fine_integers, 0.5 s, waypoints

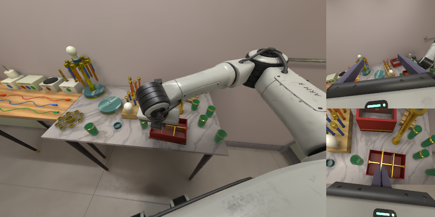R 420 -108 83, 36 -20 -91, -49 -87 0, 2. L 391 246 480, 81 -53 -25, -56 -83 -1, 128. Base. Head -17 46. Camera 147 -24 477, 67 -21 -72, -30 -96 0
42031,-10778,8265,28735,-7422,6200,189,39069,24622,47987,21462,-6632,16650,12800,0,0,0,-3007,7996

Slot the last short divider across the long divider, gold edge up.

42031,-10778,7265,28599,-7281,6762,0,39144,24703,48041,21463,-6631,16651,12800,1,2,4,-2897,7974
